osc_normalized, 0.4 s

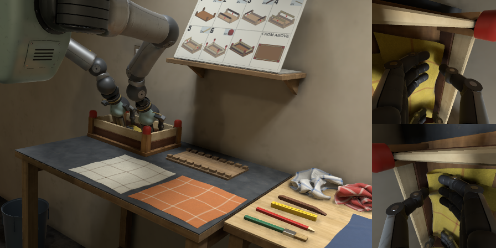R 723 -60 52, 60 -10 -79, -78 12 -61, 16, tips 0 -18 145, 23 17 147, 0 16 147, -23 16 146. L 750 106 52, 62 -9 -78, 77 -13 63, 17, tips 0 18 145, 23 -17 146, 0 -16 146, -23 -17 146. Base. Camera -612 -873 480, 86 44 -24, 48 -88 9

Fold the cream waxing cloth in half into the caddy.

[-0.022, -0.001, 0.088, 0.000, 0.000, 0.000, 0.52, 0.000, -0.054, 0.000, 0.000, 0.052, 0.000, 0.000, 0.058, 0.000, 0.000, 0.050, 0.001, -0.027, 0.003, 0.084, 0.005, 0.006, -0.001, 0.50, 0.000, 0.054, 0.000, 0.000, -0.054, 0.000, 0.000, -0.053, 0.000, 0.000, -0.055, 0.003, 0.000, 0.000, 0.000]
